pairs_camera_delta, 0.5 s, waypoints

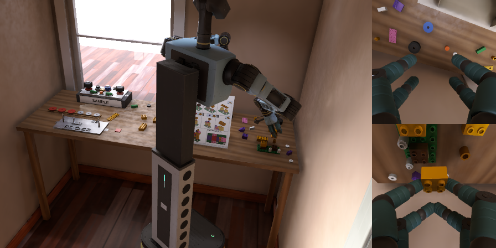R 518 50 1945, 48 80 36, 17 -49 85, 24, tips 18 -20 130, 19 21 131, -19 5 126, -19 -5 126. L 209 -293 2066, -5 86 51, -99 1 -12, 47, tips 19 31 131, 19 -32 131, -19 -31 131, -19 31 131. Base. Camera 1904, 5 -86 -50

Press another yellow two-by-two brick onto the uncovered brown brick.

R: position x=+4 y=+47 z=-5 rotation rx=-0.3 ry=+0.8 rz=+0.5 grip=-15 thumb thumb_x=+0 thumb_y=+31 thumb_z=-15 index index_x=+0 index_y=-46 index_z=-32 middle middle_x=+0 middle_y=-28 middle_z=-21 ring ring_x=+0 ring_y=+28 ring_z=-21 | L: rotation rx=+0.1 ry=+0.0 rz=+0.0 grip=+1 thumb thumb_x=+0 thumb_y=-1 thumb_z=+0 index index_x=+0 index_y=-1 index_z=+0 middle middle_x=+0 middle_y=+0 middle_z=+0 ring ring_x=+0 ring_y=+0 ring_z=+0 | base forward=+0 left=+0 turn_left=+0.0
